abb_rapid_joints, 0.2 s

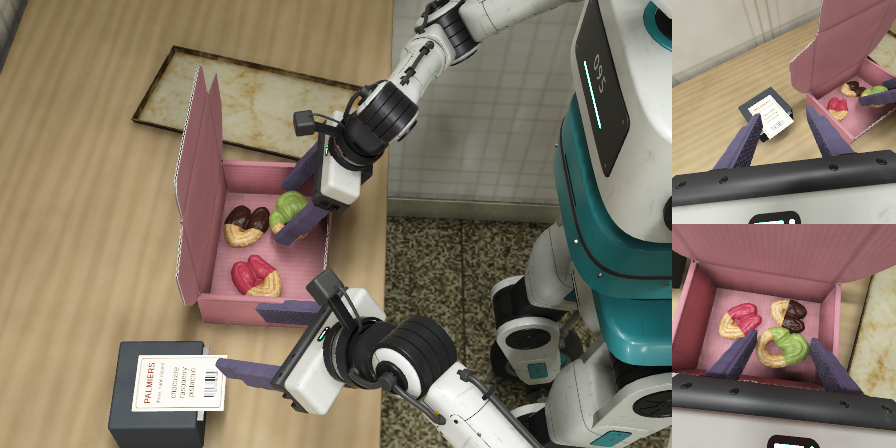R joints 42 16 -58 109 17 -103 -116, 505 -62 65, 52 -3 -86, -7 -100 0, 84. L joints 43 66 -39 122 64 -56 18, 537 218 206, 65 -40 -64, -52 -85 0, 70. Torso joints 388. Base. Camera 443 661 1094, -1 -56 -83, -100 1 0
T_ROB_R: MoveAbsJ [42.4,16.0,-57.6,108.8,17.4,-102.6,-116.0], vmax, fine, tool0;
T_ROB_R: g_MoveTo 84.0;
T_ROB_L: MoveAbsJ [43.3,66.3,-39.5,122.5,64.3,-56.3,18.2], vmax, fine, tool0;
T_ROB_L: g_MoveTo 70.0;
Set_torso [387.6];
Set_base [0.0,0.0,0.0];

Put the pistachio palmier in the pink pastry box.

T_ROB_R: MoveAbsJ [40.3,16.9,-59.2,106.9,15.7,-98.3,-115.4], vmax, fine, tool0;
T_ROB_R: g_MoveTo 80.6;
Set_base [-0.2,0.0,0.0];
